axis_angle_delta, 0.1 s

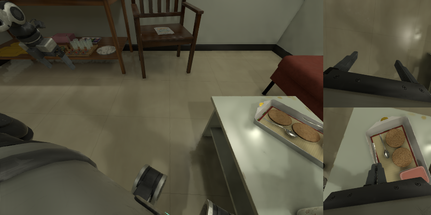R 561 -355 151, 23 39 -89, 86 -50 0, 4. L 348 686 208, 25 8 -97, 34 -94 1, 107. Base. Head 28 48. Camera 109 37 500, 59 32 -74, 47 -88 0

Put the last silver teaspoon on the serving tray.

right position: 0.0 -0.1 0.0; rotation: 0.50 -0.66 -0.56 0.1; gripper: 0.0
left position: 0.0 0.0 0.0; rotation: 0.59 0.79 0.18 0.1
base: 0.0 0.0 3.4
head: -0.1 0.0
